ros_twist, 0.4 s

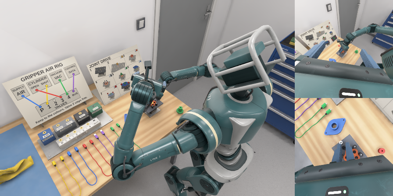R 488 101 916, 23 49 -84, 91 -41 1, 13. L 317 239 1285, 57 -70 -43, -81 -54 -21, 110. Base. Camera -155 669 1818, 53 -46 -71, -64 -76 2

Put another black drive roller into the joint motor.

right_twist: {linear: {x: -0.001, y: 0.000, z: -0.049}, angular: {x: 0.00, y: 0.00, z: 0.00}}
right_gripper: {position: 0.000}
left_twist: {linear: {x: 0.000, y: 0.000, z: 0.000}, angular: {x: 0.00, y: 0.00, z: 0.00}}
left_gripper: {position: 0.110}
cmd_vel: {linear: {x: 0.000, y: 0.000}, angular: {z: 0.000}}
